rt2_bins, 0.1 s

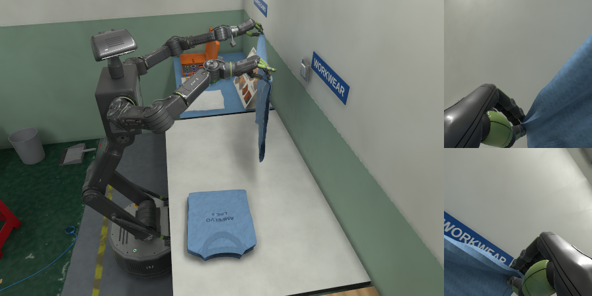R 647 -296 593, 79 -12 -60, 59 -9 80, 0, tips 17 31 123, 21 47 125, 3 44 124, -12 47 121, -28 88 110. L 776 309 549, 83 25 -51, -55 14 -82, 0, tips 11 -37 125, 22 -52 126, 5 -52 127, -12 -47 122, -28 -49 110. Base. Camera 289 -1471 1173, 11 78 -61, 99 -16 -2

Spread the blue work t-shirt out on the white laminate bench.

0 142 129 127 128 126 133 255 128 128 128 128 128 128 128 128 128 128 128 128 128 128 128 130 131 128 127 124 133 255 128 128 128 128 128 128 128 128 128 128 128 128 128 128 128 128 128 128
